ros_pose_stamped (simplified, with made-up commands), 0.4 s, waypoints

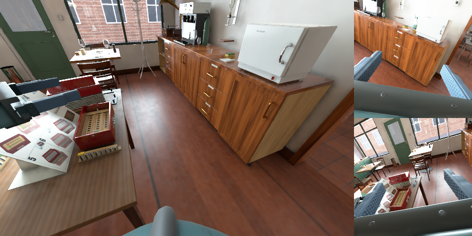R 398 -194 609, 83 56 -7, 55 -83 -8, 110. L 420 241 397, 75 -65 -7, -66 -75 1, 110. Base. Head -4 38. Camera 115 -6 534, 78 -6 -62, -7 -100 0
right_pose: {position: {x: 0.3978, y: -0.1935, z: 0.6091}, orientation: {x: -0.708, y: -0.184, z: -0.643, w: 0.227}}
right_gripper: {position: 0.1100}
left_pose: {position: {x: 0.4203, y: 0.2413, z: 0.3973}, orientation: {x: 0.686, y: -0.253, z: 0.638, w: 0.242}}
left_gripper: {position: 0.1100}
base: {forward: 0.0000, left: 0.0000, turn_left: 0.000}
head: {pan: -0.073, tilt: 0.666}

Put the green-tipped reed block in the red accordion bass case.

right_pose: {position: {x: 0.3981, y: -0.1934, z: 0.6091}, orientation: {x: -0.708, y: -0.184, z: -0.643, w: 0.227}}
left_pose: {position: {x: 0.4205, y: 0.2414, z: 0.3972}, orientation: {x: 0.686, y: -0.252, z: 0.637, w: 0.242}}
base: {forward: -0.0195, left: 0.0507, turn_left: -0.090}
